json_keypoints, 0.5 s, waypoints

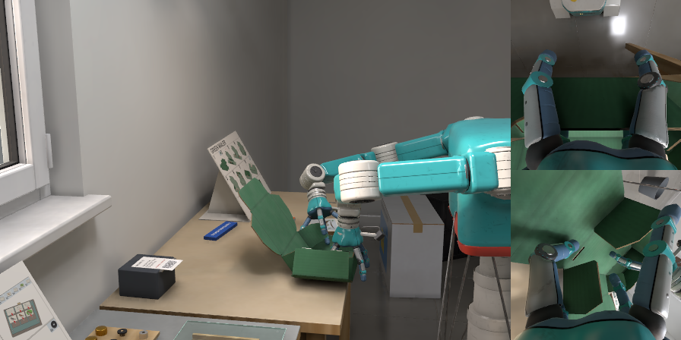R 488 -113 797, -28 63 -73, 5 77 64, 66, tips 0 -40 123, 94 0 111, 0 40 123, -95 0 110. L 409 57 761, 2 0 -100, -68 73 -1, 126, tips 0 72 123, 73 0 123, 0 -73 122, -73 0 123. Base. Camera 280 1746 1410, 22 -95 -21, -98 -22 -1
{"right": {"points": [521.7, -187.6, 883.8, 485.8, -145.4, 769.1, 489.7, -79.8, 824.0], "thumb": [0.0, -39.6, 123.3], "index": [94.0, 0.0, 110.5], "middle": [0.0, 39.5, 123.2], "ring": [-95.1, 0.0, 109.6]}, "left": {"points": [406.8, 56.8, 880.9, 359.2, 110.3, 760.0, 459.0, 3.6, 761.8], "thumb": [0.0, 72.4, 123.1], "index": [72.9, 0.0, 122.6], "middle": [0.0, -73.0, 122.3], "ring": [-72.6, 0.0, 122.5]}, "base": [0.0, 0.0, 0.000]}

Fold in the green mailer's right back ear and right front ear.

{"right": {"points": [492.3, -195.0, 884.0, 473.1, -149.1, 766.6, 465.4, -85.7, 824.1], "index": [97.4, 0.0, 107.2], "middle": [0.0, 40.0, 123.2], "ring": [-97.3, 0.0, 107.5]}, "left": {"points": [408.7, 57.5, 875.4, 360.7, 108.4, 756.0, 454.7, 7.6, 754.8], "thumb": [0.0, 72.9, 123.4], "index": [72.7, 0.0, 122.7], "middle": [0.0, -65.9, 125.6], "ring": [-65.0, 0.0, 126.1]}}
